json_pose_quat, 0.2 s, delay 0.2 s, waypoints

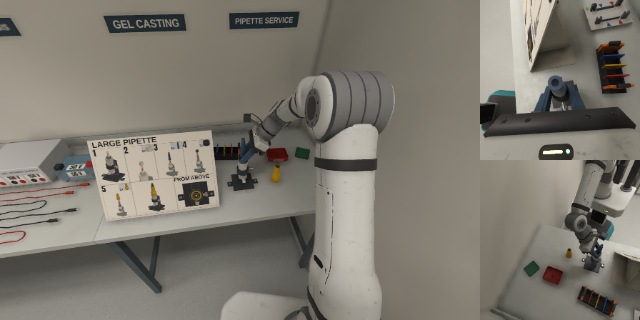R 589 207 156, -8 56 -82, 99 15 0, 32. Camera 6 157 670, 74 8 -67, 11 -99 0
{"arm": {"position": [0.589, 0.207, 0.156], "rotation": [0.224, -0.622, -0.724, -0.194], "gripper": 0.032}}

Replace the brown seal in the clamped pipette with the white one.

{"arm": {"position": [0.588, 0.209, 0.157], "rotation": [0.129, -0.859, -0.412, -0.275], "gripper": 0.000}}
